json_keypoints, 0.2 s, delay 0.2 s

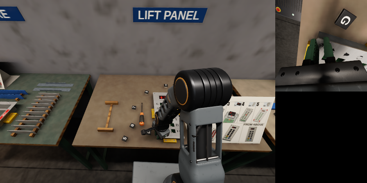R 347 55 51, -1 -1 -100, 86 50 -1, 15. Base. Camera 21 170 758, 70 3 -72, 4 -100 0
{"arm": {"points": [347.9, 55.2, 171.2, 332.1, 45.8, 51.3, 362.1, 63.3, 51.0]}, "base": [0.0, 0.0, 0.000]}

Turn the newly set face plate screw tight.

{"arm": {"points": [346.5, 55.5, 171.0, 346.2, 43.9, 51.2, 348.4, 63.8, 50.9]}}
